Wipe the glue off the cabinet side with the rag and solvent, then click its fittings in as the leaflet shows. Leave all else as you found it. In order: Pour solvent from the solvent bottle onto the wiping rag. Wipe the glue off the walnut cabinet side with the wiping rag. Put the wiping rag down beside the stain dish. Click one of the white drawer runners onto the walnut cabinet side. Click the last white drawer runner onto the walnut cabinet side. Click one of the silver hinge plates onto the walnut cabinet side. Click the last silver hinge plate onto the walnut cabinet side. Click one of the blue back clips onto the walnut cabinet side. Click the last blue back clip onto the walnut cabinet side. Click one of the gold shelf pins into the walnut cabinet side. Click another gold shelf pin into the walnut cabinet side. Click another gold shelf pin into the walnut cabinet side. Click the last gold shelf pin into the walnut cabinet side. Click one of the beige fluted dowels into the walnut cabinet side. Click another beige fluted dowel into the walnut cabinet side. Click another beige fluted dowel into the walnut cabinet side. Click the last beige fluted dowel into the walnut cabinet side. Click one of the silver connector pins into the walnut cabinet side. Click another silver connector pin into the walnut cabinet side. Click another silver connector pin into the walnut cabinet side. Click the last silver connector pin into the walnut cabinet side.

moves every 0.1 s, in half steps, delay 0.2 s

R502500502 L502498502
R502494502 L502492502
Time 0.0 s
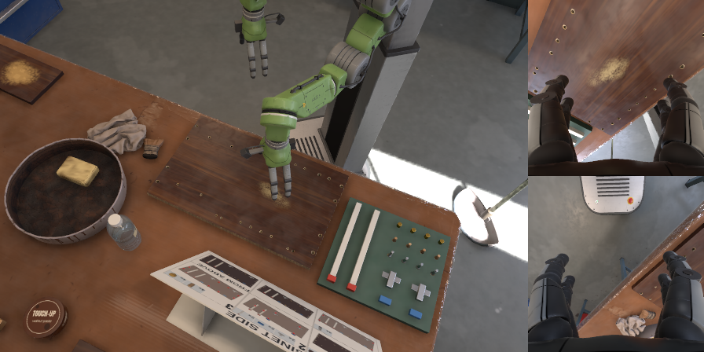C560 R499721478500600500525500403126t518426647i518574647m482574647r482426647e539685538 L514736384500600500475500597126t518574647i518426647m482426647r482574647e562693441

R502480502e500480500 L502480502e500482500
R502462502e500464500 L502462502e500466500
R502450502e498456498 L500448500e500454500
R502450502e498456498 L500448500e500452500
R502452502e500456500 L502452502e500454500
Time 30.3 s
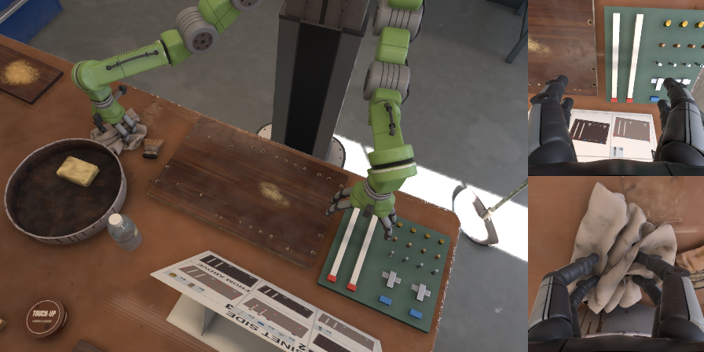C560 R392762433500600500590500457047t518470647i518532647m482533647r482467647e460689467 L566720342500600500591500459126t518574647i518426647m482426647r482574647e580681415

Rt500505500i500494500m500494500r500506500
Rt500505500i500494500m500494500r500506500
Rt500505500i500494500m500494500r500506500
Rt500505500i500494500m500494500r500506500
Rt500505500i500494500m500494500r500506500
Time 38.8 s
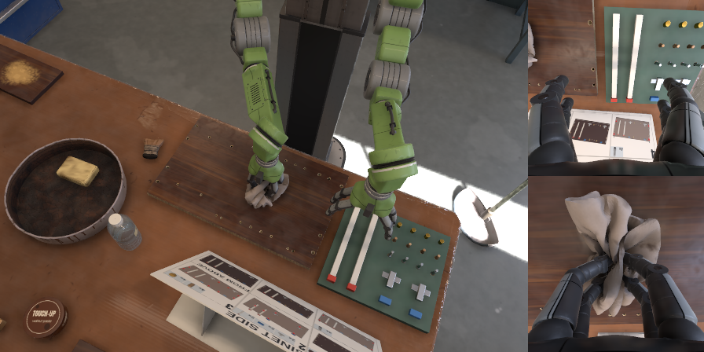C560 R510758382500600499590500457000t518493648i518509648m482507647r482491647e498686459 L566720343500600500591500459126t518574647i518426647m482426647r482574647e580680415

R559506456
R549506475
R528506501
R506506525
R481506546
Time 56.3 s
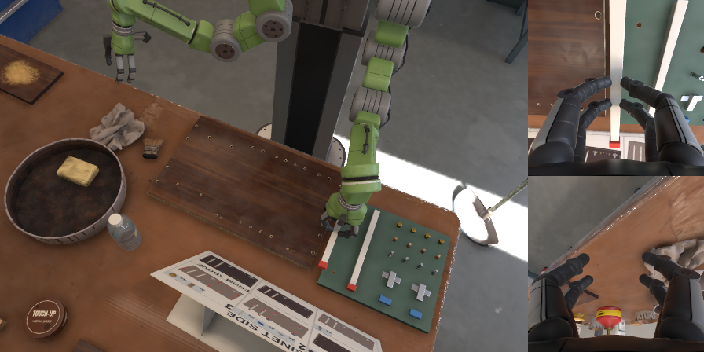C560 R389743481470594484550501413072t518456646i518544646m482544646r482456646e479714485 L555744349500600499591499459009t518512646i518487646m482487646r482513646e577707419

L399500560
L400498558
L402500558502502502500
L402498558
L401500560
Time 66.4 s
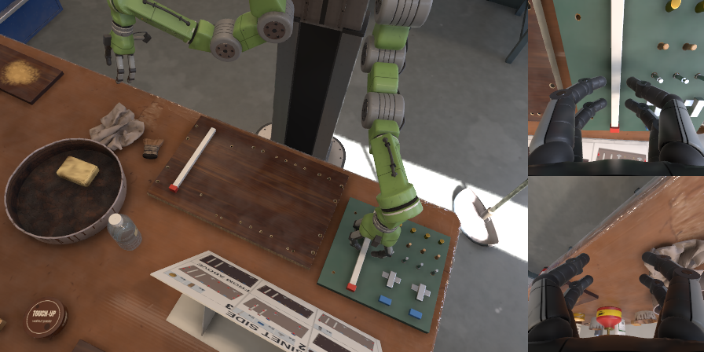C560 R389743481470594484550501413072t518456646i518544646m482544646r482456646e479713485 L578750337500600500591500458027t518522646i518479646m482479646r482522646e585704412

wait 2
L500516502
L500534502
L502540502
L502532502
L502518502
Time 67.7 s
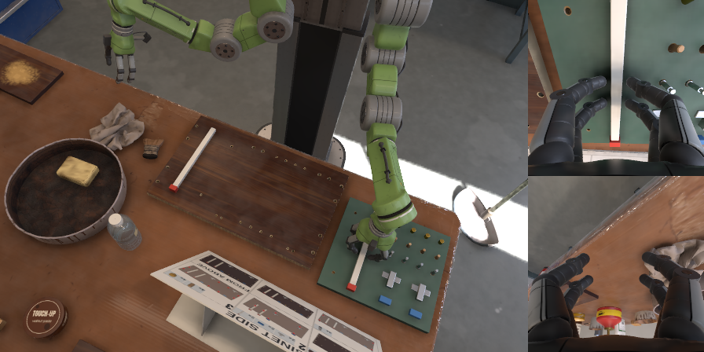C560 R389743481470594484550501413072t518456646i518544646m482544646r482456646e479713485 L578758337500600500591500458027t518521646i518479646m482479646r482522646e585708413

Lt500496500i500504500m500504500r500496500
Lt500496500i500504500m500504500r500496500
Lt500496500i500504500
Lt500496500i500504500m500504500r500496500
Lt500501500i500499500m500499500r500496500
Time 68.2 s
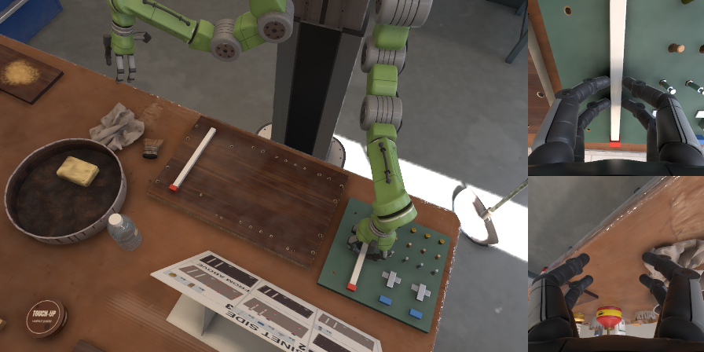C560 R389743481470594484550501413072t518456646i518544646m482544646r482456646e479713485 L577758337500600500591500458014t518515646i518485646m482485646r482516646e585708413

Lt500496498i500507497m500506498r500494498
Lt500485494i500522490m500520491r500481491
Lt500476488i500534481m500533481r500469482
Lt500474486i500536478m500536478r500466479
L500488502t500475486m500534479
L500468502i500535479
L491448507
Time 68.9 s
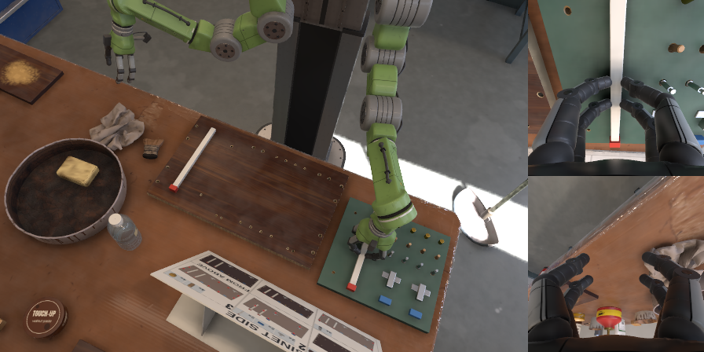C560 R389743481470594484550501413072t518456646i518544646m482544646r482456646e479713485 L578758337500600500591500458009t518513646i518487646m482487645r482513645e585708413

L476430516
L453436529
L427460543e475484526
L410484555e470496533
L404494558e470500533
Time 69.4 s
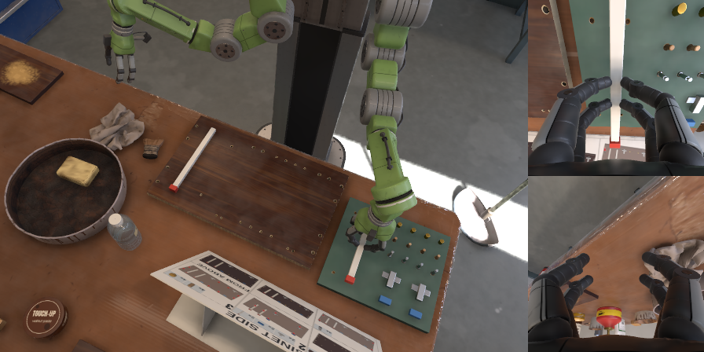C560 R389743481470594484550501413072t518456646i518544646m482544646r482456646e479713485 L572746340500600499591500459009t518512646i518487646m482487645r482513645e583702414

Re500504500 L404498558
L402500558
L402500558
L402500558502502500500
L404500558
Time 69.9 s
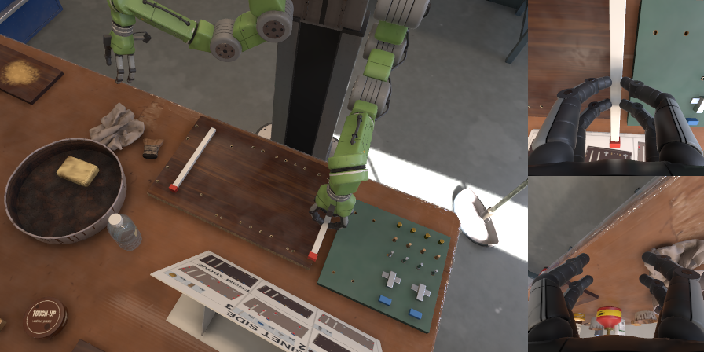C560 R389743481470594484550501413072t518456646i518544646m482544646r482456646e479713485 L549743354500600499591499459009t518512646i518487646m482487645r482513645e576702423

L404498558
L404500558
L404498556
L404498556
L404498558
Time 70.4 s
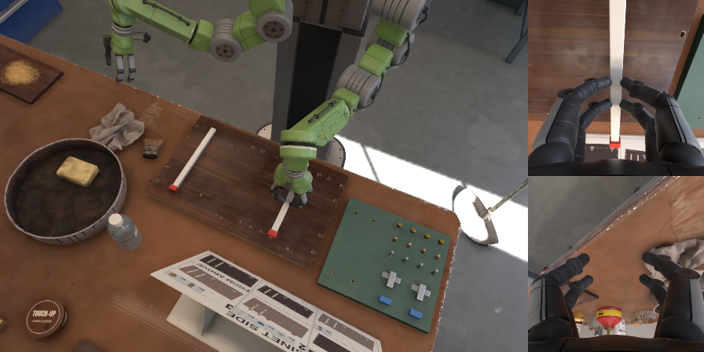C560 R389743481470594484550501413072t518456646i518544646m482544646r482456646e479713485 L523744369501600500591499458009t518512646i518487646m482487645r482513645e568700429

Re500498500 L406498559e455496505
L406498557
L406498557
L406498557
L408502557500502502500
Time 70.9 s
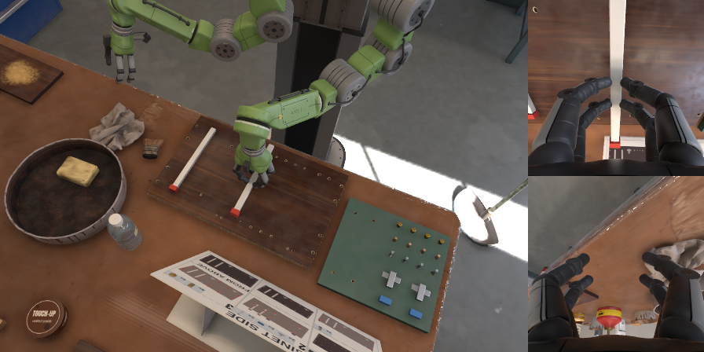C560 R389743481470594484550501413072t518456646i518544646m482544646r482456646e479713485 L498744384501600500591499458009t518512646i518487646m482487645r482513645e557697430

L414510554
L431524543
L455542528
L478548514
L495542506
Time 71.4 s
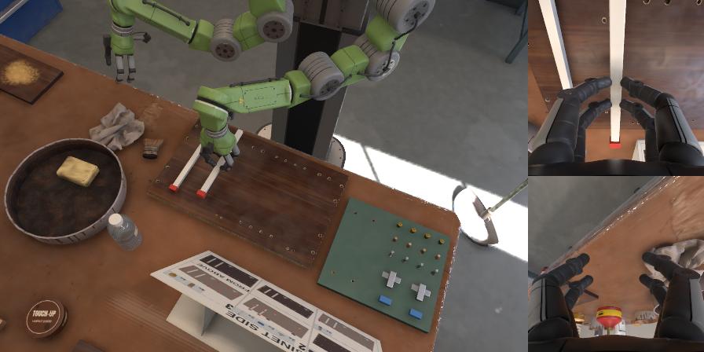C560 R389743481470594484550501413072t518456646i518544646m482544646r482456646e479713485 L475746398501600500590499457009t518512646i518487646m482487645r482513645e543694432

L502526500
L504512500
hold
hold
hold
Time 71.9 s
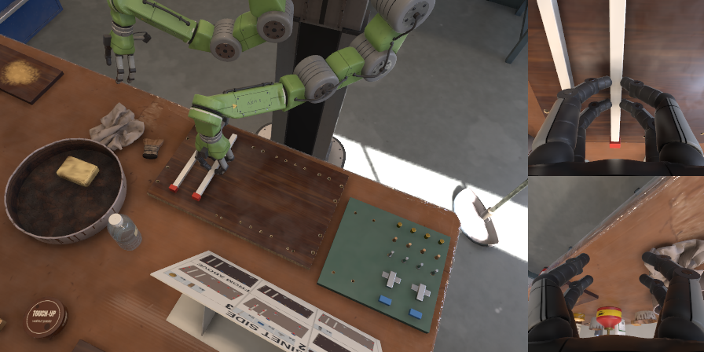C560 R389743481470594484550501413072t518456646i518544646m482544646r482456646e479713485 L472755400501600500590499457009t518512646i518487646m482487645r482513645e542698433

L502502500502500500500
L502504500502502500500
L502506500
L502504500
L502504500
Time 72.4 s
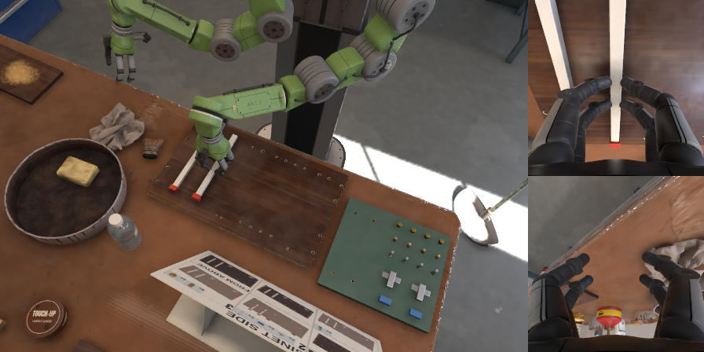C560 R389743481470594484550501413072t518456646i518544646m482544646r482456646e479713485 L472756399501600501590500456009t518512646i518487646m482487645r482513645e542698432

L502504500
L504506502
L504506502
hold
hold
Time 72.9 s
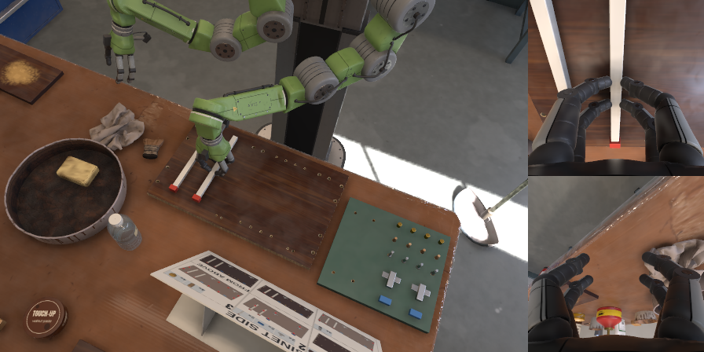C560 R389743481470594484550501413072t518456646i518544646m482544646r482456646e479713485 L472757399501600501590500456009t518512646i518487646m482487645r482513645e542698432

hold
L502502502
L502506502
L502512502
L504516502
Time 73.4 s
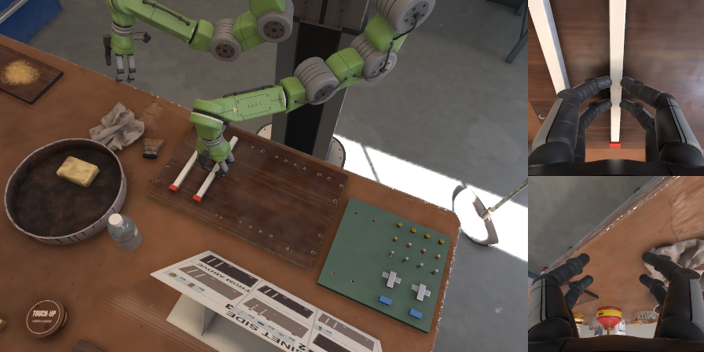C560 R389743481470594484550501413072t518456646i518544646m482544646r482456646e479713485 L472758399501600501590500456009t518512646i518487646m482487645r482513645e542699432

L506522503502500500500
L506526503
L506526505
L506524505
L504518504
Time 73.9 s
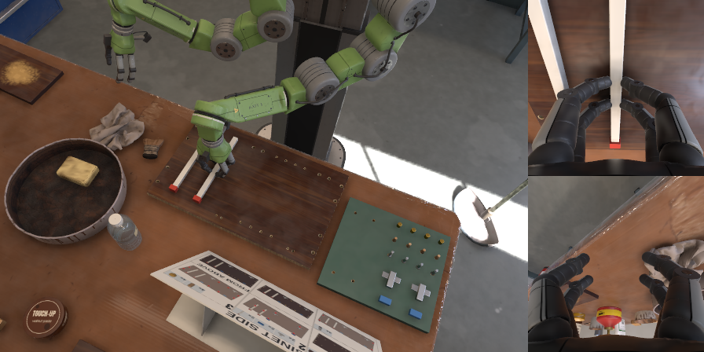C560 R389743481470594484550501413072t518456646i518544646m482544646r482456646e479713485 L472759399500600501590501456009t518512645i518487645m482488645r482513645e542699432

L504512502
L502508502
L502504502
L502502502
hold
hold
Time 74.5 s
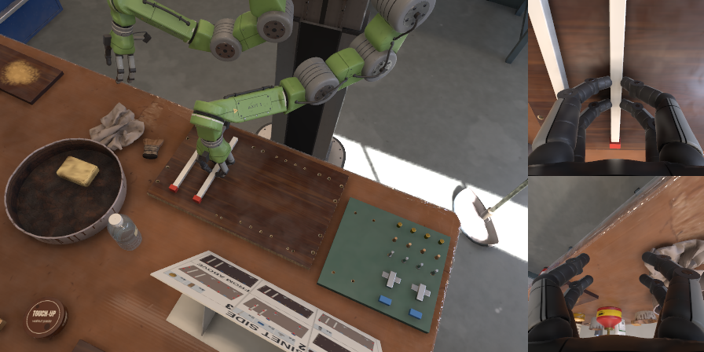C560 R389743481470594484550501413072t518456646i518544646m482544646r482456646e479713485 L472759399500600501590500456009t518512645i518487645m482488645r482513645e542699432

L502502502t500487494i500519491m500518492r500482492
L500500502t500499500i500501500m500501500r500499500
L500498502t500501500i500499500m500499500r500501500
Lt500501500i500499500m500499500r500501500
Lt500501500i500498500m500498500r500501500
Lt500502500i500498500m500498500r500501500
Lt500505499i500494500m500495500r500504500
L504496500t500506499m500495500r500506500
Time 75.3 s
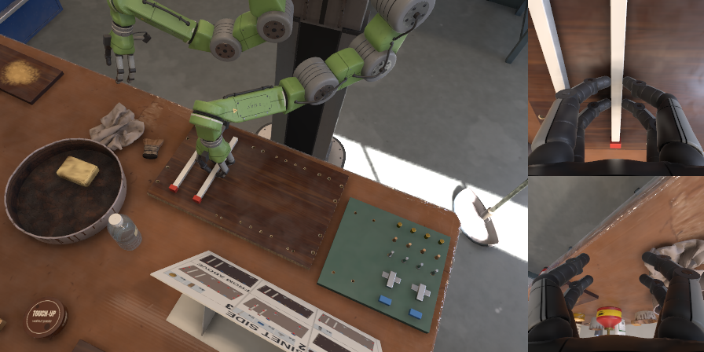C560 R389743481470594484550501413072t518456646i518544646m482544646r482456646e479713485 L472758399501600501590500456015t518516646i518485646m482485646r482516646e541699432

L504478500t500504500m500495501
L508458497r500502501
L524446486t500500501
L545448472i500499501e525490492
L569464457e539502490
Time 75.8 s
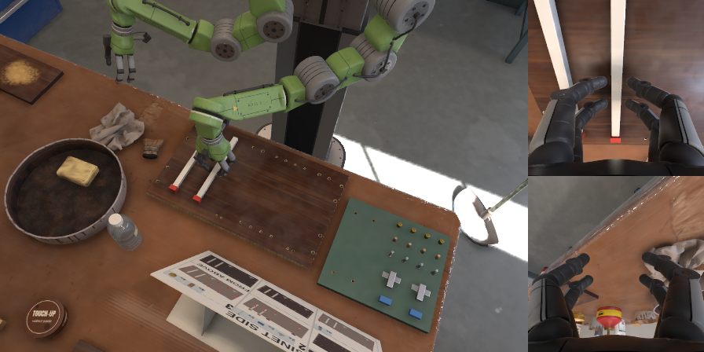C560 R389743481470594484550501413072t518456646i518544646m482544646r482456646e479713485 L473754399500600501590500456026t518522646i518479646m482479646r482522646e542697432

L588484445e549512489
L597496438
L597500436500498498500
L597500438
L597500438
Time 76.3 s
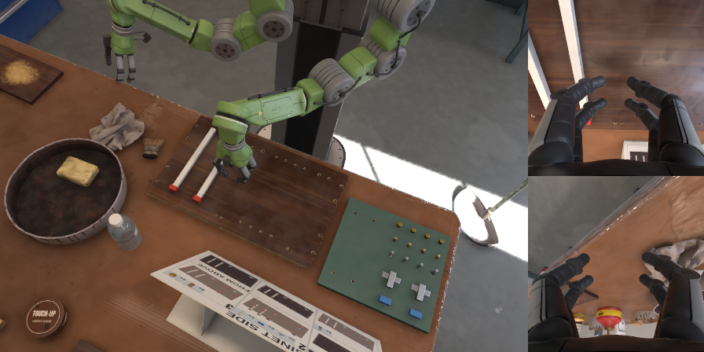C560 R389743481470594484550501413072t518456646i518544646m482544646r482456646e479713485 L490747387500600501590501456027t518521647i518478647m482479646r482521647e553698430

L597498438
L597498438
L597498438
L595498437
L597500438500498498500
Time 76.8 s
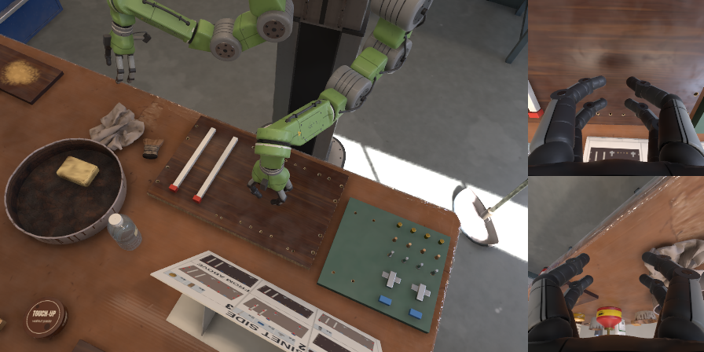C560 R389743481470594484550501413072t518456646i518544646m482544646r482456646e479713485 L514747371500600502590501457027t518521647i518478647m482479646r482521647e564700426

Re500498500 L595500437e527508473
L595498439e525508468
L597498438
L597498438
L595498437
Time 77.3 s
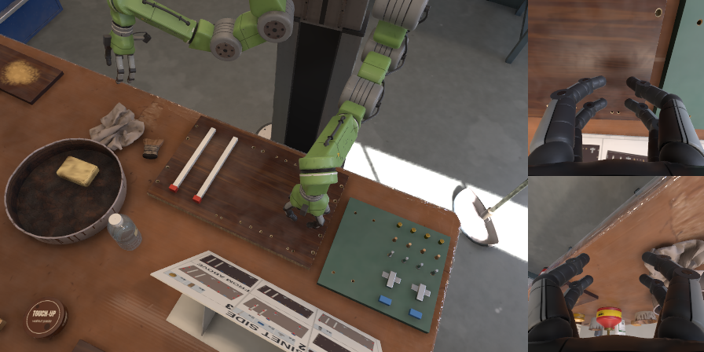C560 R389743481470594484550501413072t518456646i518544646m482544646r482456646e479713485 L538747354500600502591501458027t518521647i518478647m482479646r482521647e571701420

L595498439
L595498439
L595498437500498498500
L595496437
L595498437
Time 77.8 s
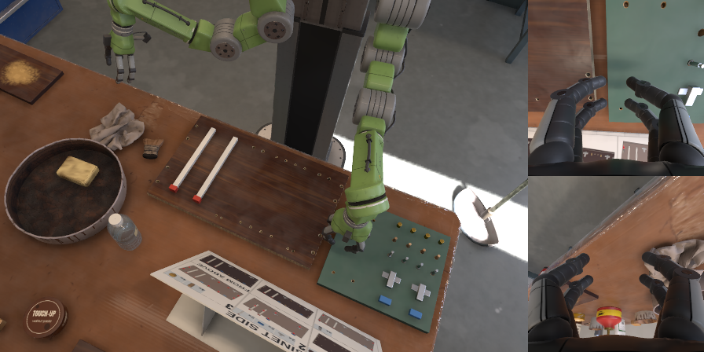C560 R389743481470594484550501413072t518456646i518544646m482544646r482456646e479713485 L562747337500600503591501458027t518521647i518478647m482479646r482521647e579700409

L595498439
L584502444
L571506453
L547516469
L526520483
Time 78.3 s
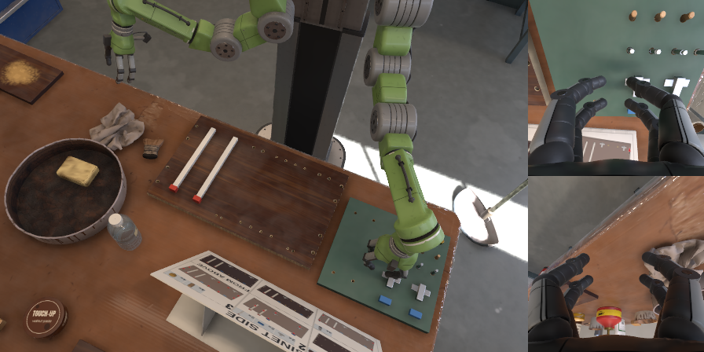C560 R389743481470594484550501413072t518456646i518544646m482544646r482456646e479713485 L586747321501600504591501458027t518521647i518478647m482479646r482521647e587695395

L511514495
hold
hold
hold
hold
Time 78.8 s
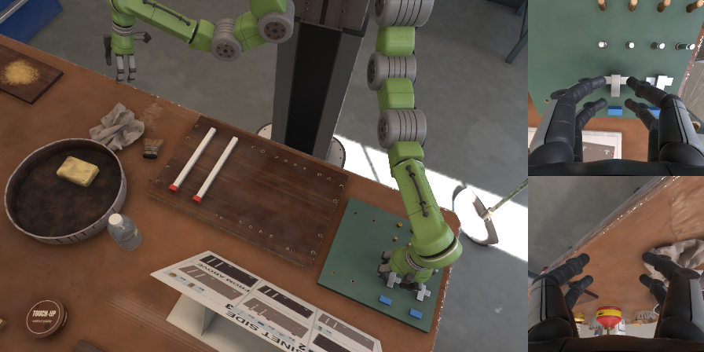C560 R389743481470594484550501413072t518456646i518544646m482544646r482456646e479713485 L593750316501600503591500458027t518521647i518478647m482479646r482521647e590695391

L500518502
L500536502
L500540502
L500530500
L500518502
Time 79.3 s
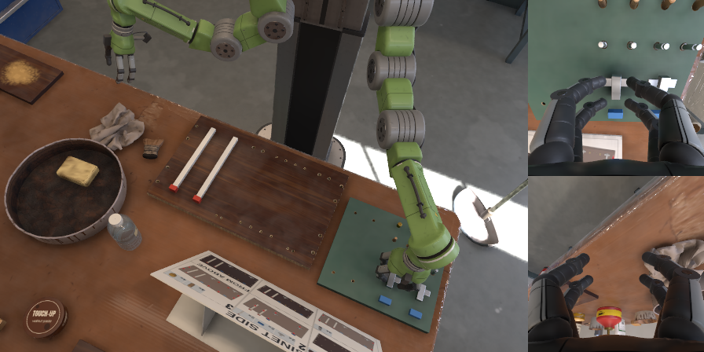C560 R389743481470594484550501413072t518456646i518544646m482544646r482456646e479713485 L593754316501600503591500459027t518521647i518478647m482479646r482521647e590697391

hold
hold
hold
Lt500497500i500503500m500502500r500497500
Lt500495500i500505500m500505500r500495500
L502504504r500494500
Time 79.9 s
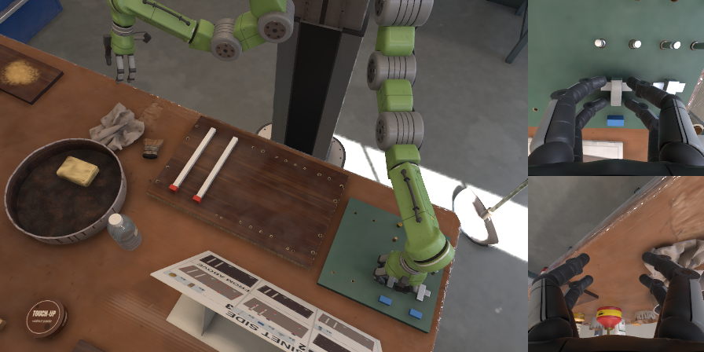C560 R389743481470594484550501413072t518456646i518544646m482544646r482456646e479713485 L593758316501600503591500458026t518521647i518479647m482479646r482521647e590698391

Lt500495500i500505500m500505500r500494500
Lt500495500i500506500m500505500r500494500
Lt500499500m500505500r500499500
Li500506499m500505500r500500499
Lt500501499i500507499m500500499
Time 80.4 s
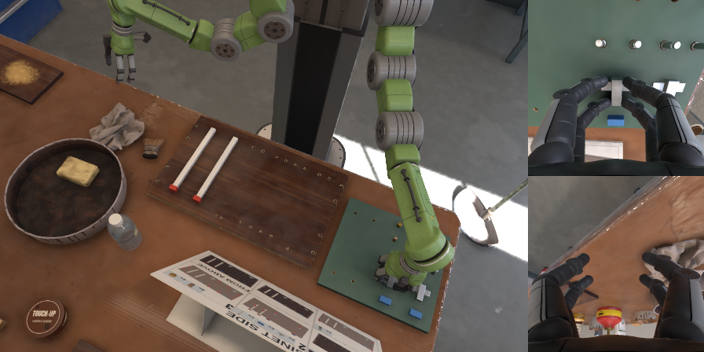C560 R389743481470594484550501413072t518456646i518544646m482544646r482456646e479713485 L593758316501600503591500459018t518516647i518481647m482485647r482515648e590698391

hold
Li500505500m500499500
Li500505500
Li500505500
Li500506500
Li500506500
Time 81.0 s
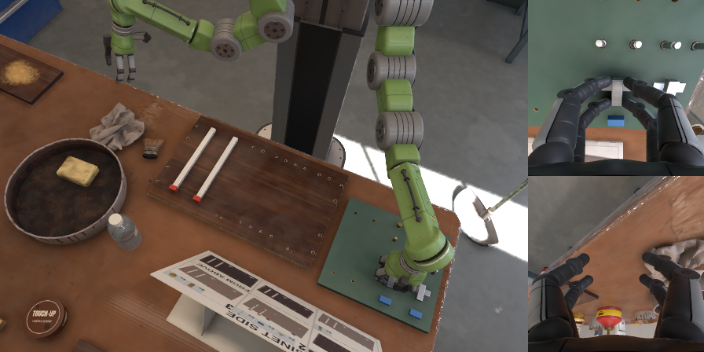C560 R389743481470594484550501413072t518456646i518544646m482544646r482456646e479713485 L593758316501600503591500458015t518517646i518486647m482485646r482517647e590698392

Lt500492497i500514494m500513495r500487495
Lt500483493i500526486m500526487r500474488
L504502502t500476488i500534478m500533480r500465480
L504484502r500467481
L502462504
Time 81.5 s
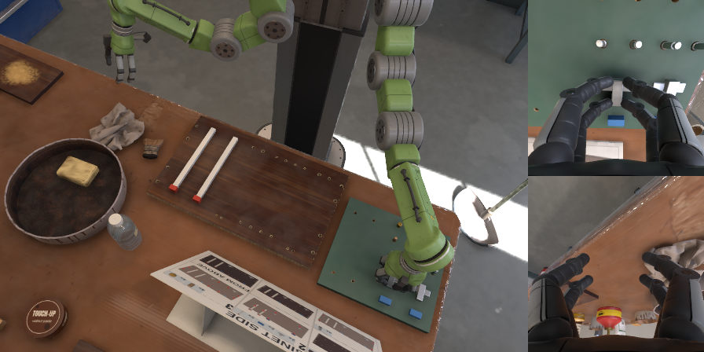C560 R389743481470594484550501413072t518456646i518544646m482544646r482456646e479713485 L592758316501600503591500459011t518516646i518489647m482488646r482515646e590698391

L488438515m500531482e495490512
L472428533e488496521
Re496508500 L450446557e478504542
L434470574
L425492585
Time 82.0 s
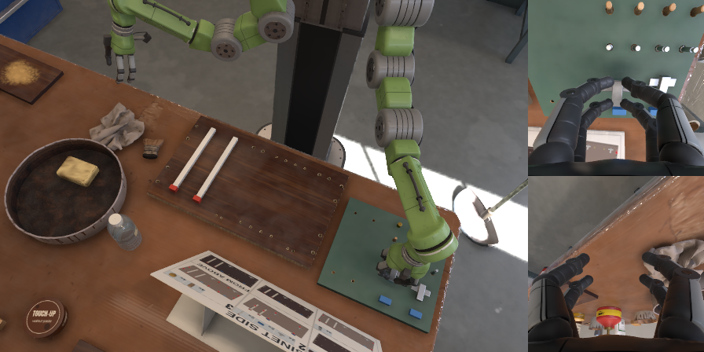C560 R390743481470594484550501413072t518456646i518544646m482544646r482456646e479712485 L590747319501600502591500459009t518515645i518490646m482489645r482514646e589697394

L423496585
L425500587
L425500587
L423500587
Re500502500 L423500585e485492565
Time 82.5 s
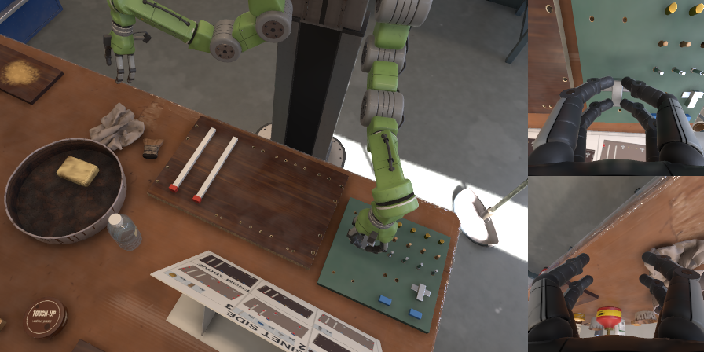C560 R389743481470594484550501413072t518456646i518544646m482544646r482456646e479714485 L572743339502600501591499459009t518515645i518490646m482489645r482514646e582701412

Re500504500 L425500585e488494561
L425500587
L423502587
L423500585e493508546
Re500498500 L425500587502502500500e494514540
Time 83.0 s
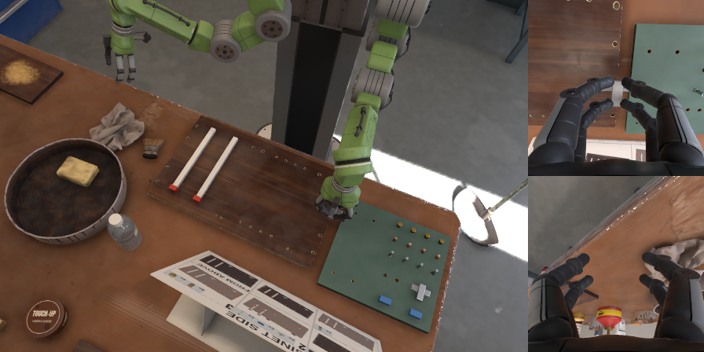C560 R389743481470594484550501413072t518456646i518544646m482544646r482456646e479714485 L553743361502600502591499459009t518515645i518490646m482489645r482514646e579701430

L425500587e494512536
L425498587e495504532
L425500587e493502527
L425498587e492502521
L425500587e488500517
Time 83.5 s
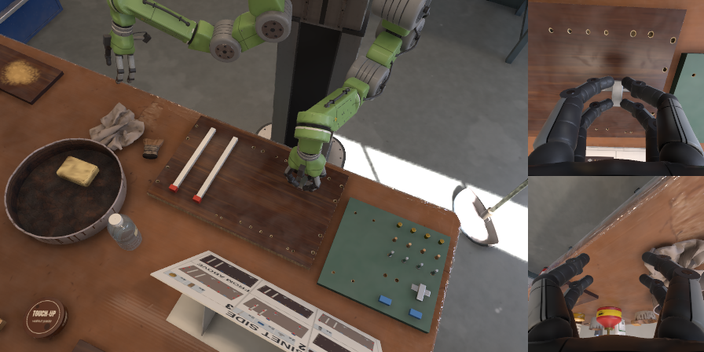C560 R389743481470594484550501413072t518456646i518544646m482544646r482456646e479714485 L535743381502600501591499458009t518515645i518490646m482489645r482514646e577703440

L425500585
L425500585
L427506583
L432514577
L452532557502502502500
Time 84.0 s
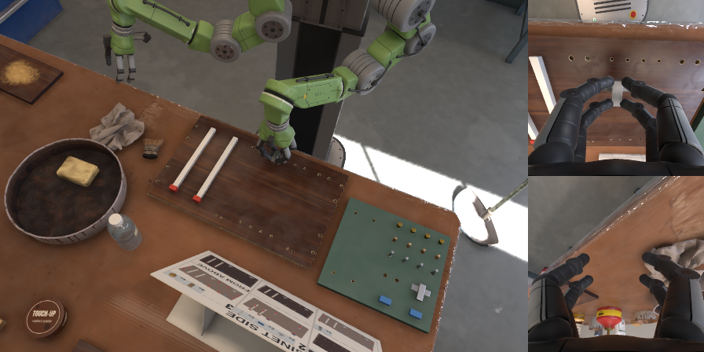C560 R389743481470594484550501413072t518456646i518544646m482544646r482456646e479714485 L514743405502600502591499458009t518515645i518490646m482489645r482514646e574702445

L470546535
L488546517
L495534508
L502520504
L502506502
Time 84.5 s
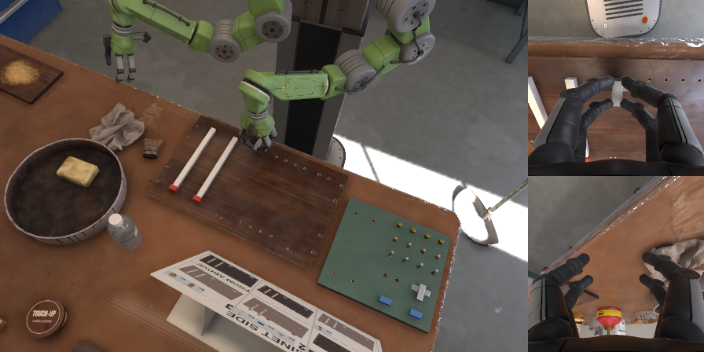C560 R389743481470594484550501413072t518456646i518544646m482544646r482456646e479714485 L503751417502600502590499457009t518515645i518490646m482489645r482514646e570706447

hold
hold
L500500500506500499500
L498502498513500495500
L498502498
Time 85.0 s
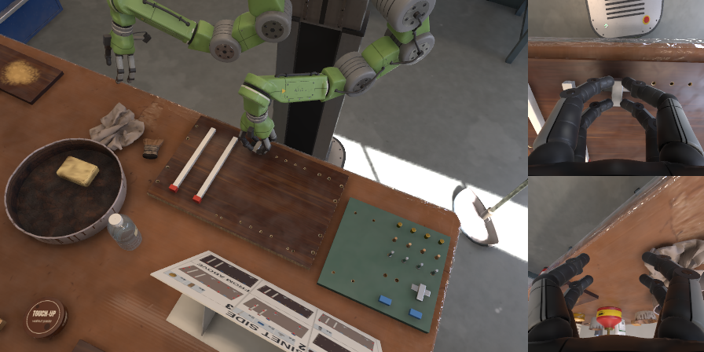C560 R389743481470594484550501413072t518456646i518544646m482544646r482456646e479714485 L503754418502600503590500457009t518515645i518490646m482489645r482514646e571707447

L502504500504500498500
L504508502
L504508502
L502504500
hold
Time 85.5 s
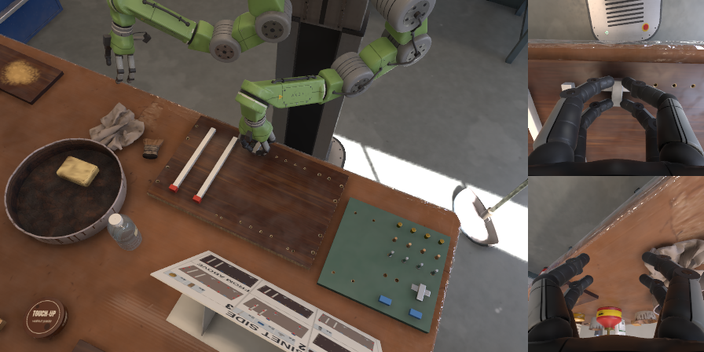C560 R389743481470594484550501413072t518456646i518544646m482544646r482456646e479714485 L502755417504600509590500457009t518515645i518489646m482489645r482514646e569706445

hold
L502504500
L504506500
hold
L504504500
L502502500
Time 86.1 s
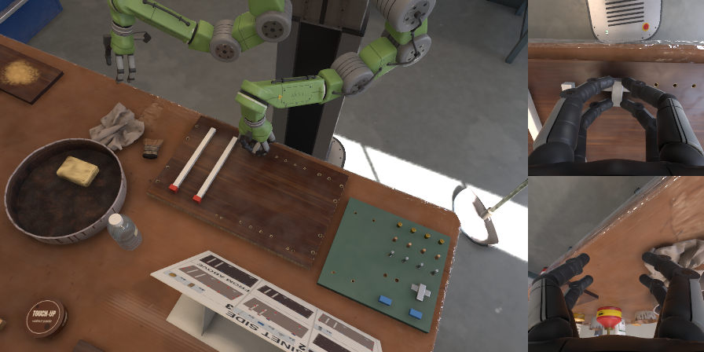C560 R389743481470594484550501413072t518456646i518544646m482544646r482456646e479714485 L502756417504600508590500457009t518515645i518489646m482489645r482514646e568706445

L504502498
L502502500
L500500502
L502500500
L504502500
L504504500
L502506500i500533479m500530483
